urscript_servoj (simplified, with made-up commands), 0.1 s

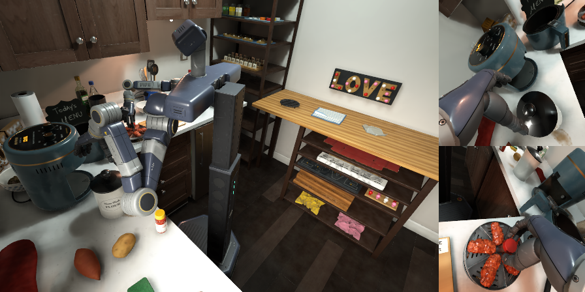R joints 24 77 -81 44 112 -90 -95, 555 -126 101, -1 0 -100, -41 91 1, 34, tips 15 22 125, 24 71 126, 6 71 126, -10 41 66, -21 39 60. L joints 100 61 -32 130 89 -115 11, 271 372 281, 0 0 -100, -100 0 0, 96, tips 15 12 123, 21 -106 124, 4 -106 125, -13 -107 122, -28 -104 102. Torso joints 679. Base. Camera -386 853 818, 28 -78 -56, -93 -37 5
right: servoj([0.4147, 1.3471, -1.4164, 0.7742, 1.9557, -1.5746, -1.6557])
right: rq_move(166)
right: set_thumb([0.015, 0.022, 0.125])
right: set_index([0.024, 0.071, 0.126])
right: set_middle([0.006, 0.071, 0.126])
right: set_ring([-0.010, 0.041, 0.066])
right: set_little([-0.021, 0.039, 0.060])
left: servoj([1.7534, 1.0625, -0.5668, 2.2719, 1.5487, -2.0154, 0.1908])
left: rq_move(0)
left: set_thumb([0.015, 0.012, 0.123])
left: set_index([0.021, -0.106, 0.124])
left: set_middle([0.004, -0.106, 0.125])
left: set_ring([-0.013, -0.107, 0.122])
left: set_little([-0.028, -0.104, 0.102])
set_torso([0.679])
set_base([0.000, 0.000, 0.0000])

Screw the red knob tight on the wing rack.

right: servoj([0.2979, 1.3838, -1.4404, 0.6055, 1.9634, -1.7235, -1.9167])
right: set_middle([0.006, 0.071, 0.125])
right: set_ring([-0.010, 0.041, 0.065])
left: servoj([1.7548, 1.0638, -0.5637, 2.2740, 1.5533, -2.0169, 0.1935])
